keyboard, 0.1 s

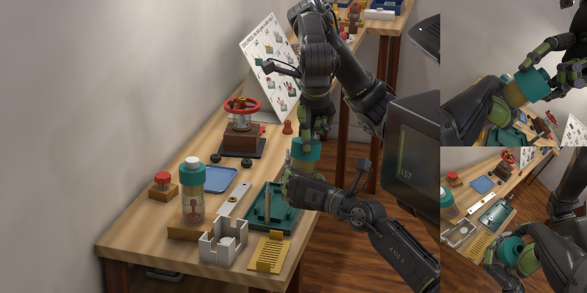R 177 688 1455, -11 96 -26, 23 28 93, 55, tips 4 13 123, 27 81 125, 9 84 125, -10 43 56, -22 41 51. L 164 761 1481, -15 9 99, 98 17 13, 10, tips 15 -25 122, 19 -58 125, 5 -43 119, -12 -49 119, -28 -63 108. Base. Camera 978, 0 43 90, 100 1 0

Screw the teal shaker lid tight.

R> x15 thumb -1 -5 3 index 0 3 1 middle 0 3 1 L> x10
